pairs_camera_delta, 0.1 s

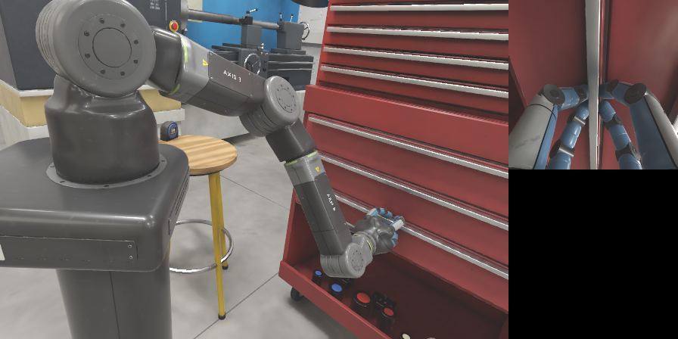R 375 144 816, 72 -22 66, 55 -40 -73, 15, tips 0 -14 147, 17 1 147, 1 17 147, -12 0 147. Camera 1035, 8 -91 -40

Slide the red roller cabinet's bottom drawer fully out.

position x=+0 y=+0 z=+0 grip=-15 thumb thumb_x=+0 thumb_y=+8 thumb_z=-5 index index_x=-19 index_y=-1 index_z=-8 middle middle_x=-1 middle_y=-18 middle_z=-8 ring ring_x=+12 ring_y=+0 ring_z=-8
